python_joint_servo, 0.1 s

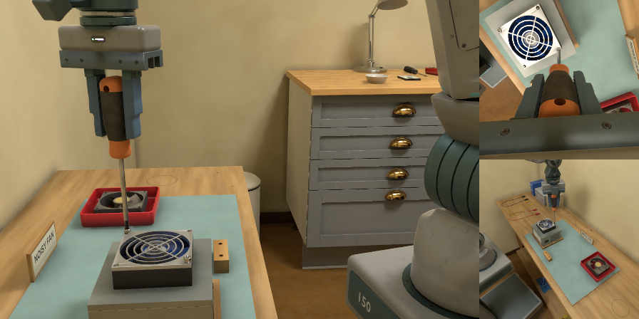R joints -9 13 -33 98 8 71 98, 492 -145 271, 0 0 -100, 83 -56 0, 32. Torso joints 462. Camera 504 438 408, -27 -91 -30, -96 28 0
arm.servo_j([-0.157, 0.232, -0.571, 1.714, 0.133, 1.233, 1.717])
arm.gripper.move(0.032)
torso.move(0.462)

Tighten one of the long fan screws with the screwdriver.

arm.servo_j([-0.210, 0.246, -0.638, 1.714, 0.154, 1.232, 2.178])
arm.gripper.move(0.022)
